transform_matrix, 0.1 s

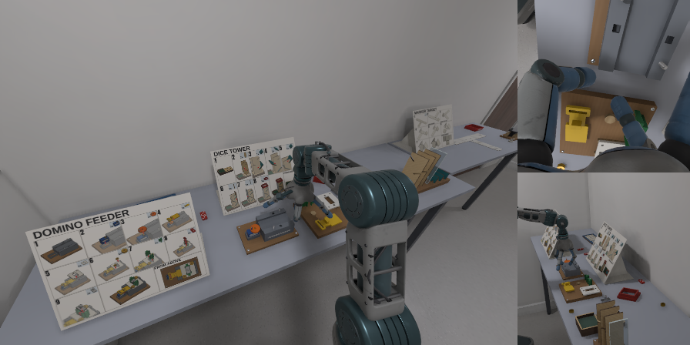R 575 197 112, 0 0 -100, 100 8 0, 32, tips 0 -26 157, 124 0 138, 0 26 157, -124 0 138. Base. Camera 24 188 689, 78 23 -58, 29 -96 0
matrix: -0.081 0.997 -0.005 0.575 0.997 0.081 0.005 0.197 0.005 -0.004 -1.000 0.112; gripper: 0.032; thumb: 0.000 -0.026 0.157; index: 0.124 0.000 0.138; middle: 0.000 0.026 0.157; ring: -0.124 0.000 0.138
base: 0.000 0.000 0.000

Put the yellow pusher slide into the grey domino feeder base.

matrix: -0.344 0.939 -0.006 0.595 0.939 0.345 0.003 0.154 0.005 -0.004 -1.000 0.112; thumb: 0.000 -0.025 0.157; middle: 0.000 0.025 0.157
